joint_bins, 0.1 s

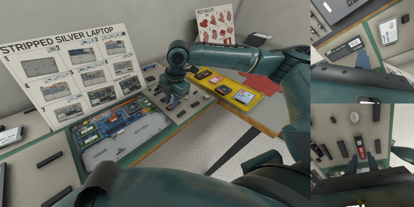R joints 87 53 -87 113 89 -91 130, 417 -211 37, 0 0 -100, -94 -35 0, 29. L joints 112 80 -100 116 -81 99 -76, 368 369 110, -1 0 -100, 92 -38 -1, 0. Torso joints 254. Base. Head -20 46. Camera 105 -27 402, 66 -24 -72, -34 -94 0

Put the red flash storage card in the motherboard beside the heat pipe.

126 128 127 128 126 129 128 67 128 128 128 128 128 128 128 1 128 128 128 128 128 128
